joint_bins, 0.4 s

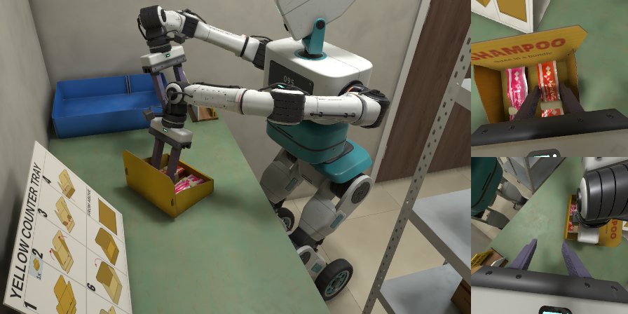R joints 112 38 -87 83 121 -98 -53, 473 -143 174, -7 30 -95, 97 24 0, 66. L joints 105 -2 -106 62 92 -79 79, 595 -21 24, 33 9 -94, 25 -97 0, 51. Torso joints 197. Base. Camera 949 835 748, -48 -66 -58, -82 57 3

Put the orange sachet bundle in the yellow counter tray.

128 128 128 128 128 128 128 131 128 128 127 128 129 129 128 132 128 128 128 128
